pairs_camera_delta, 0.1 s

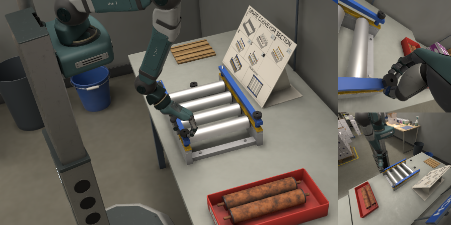R 55 70 1685, 12 79 60, 93 13 -35, 27, tips 14 25 124, 24 67 126, 6 66 125. Base. Camera 1220, -12 -79 -60

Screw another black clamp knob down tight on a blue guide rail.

position x=+0 y=-1 z=+0 rotation rx=+0.1 ry=+0.0 rz=-0.1 grip=+4 thumb thumb_x=+0 thumb_y=-3 thumb_z=+0 index index_x=+0 index_y=+4 index_z=+0 middle middle_x=+0 middle_y=+3 middle_z=+0 | base forward=+0 left=+0 turn_left=+0.0
